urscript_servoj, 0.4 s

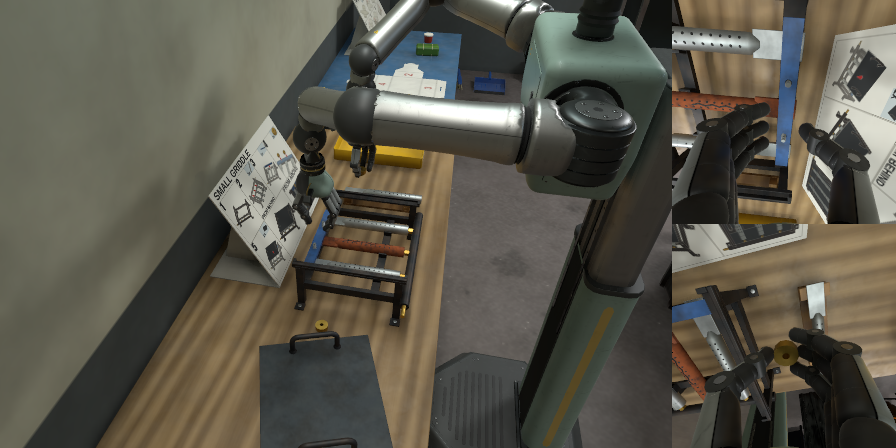R joints 106 37 -126 106 -63 5 -107, 506 -225 169, -1 -1 -100, -12 -99 1, 25, tips 0 -20 145, 23 15 145, 0 23 147, -23 13 145. L joints 92 1 -114 67 -70 14 -23, 569 1 144, -6 0 -100, 100 0 -6, 34, tips 0 27 145, 23 -25 147, 0 -25 147, -23 -25 146. Torso joints 815. Base. Camera 286 985 933, 18 -76 -62, -97 -23 -1
servoj([1.8443, 0.6476, -2.1936, 1.8454, -1.0911, 0.0891, -1.8669]) # right
rq_move(204) # right
set_thumb([0.000, -0.020, 0.145]) # right
set_index([0.023, 0.015, 0.145]) # right
set_middle([0.000, 0.023, 0.147]) # right
set_ring([-0.023, 0.013, 0.145]) # right
servoj([1.6043, 0.0245, -1.9829, 1.1706, -1.2265, 0.2378, -0.3998]) # left
rq_move(186) # left
set_thumb([0.000, 0.027, 0.145]) # left
set_index([0.023, -0.025, 0.147]) # left
set_middle([0.000, -0.025, 0.147]) # left
set_ring([-0.023, -0.025, 0.146]) # left
set_torso([0.815])
set_base([0.000, 0.000, 0.0000])

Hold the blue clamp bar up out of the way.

servoj([1.7795, 0.6855, -2.0936, 1.8377, -1.1595, 0.0545, -1.2371]) # right
rq_move(236) # right
set_thumb([0.000, -0.009, 0.141]) # right
set_index([0.023, 0.012, 0.144]) # right
set_middle([0.000, 0.009, 0.143]) # right
set_ring([-0.023, 0.011, 0.144]) # right
servoj([1.5445, -0.0030, -2.0158, 1.1083, -1.1855, 0.2203, -0.4310]) # left
rq_move(189) # left
set_middle([0.000, -0.024, 0.147]) # left
set_ring([-0.023, -0.024, 0.146]) # left
set_base([0.000, 0.000, 0.0002])
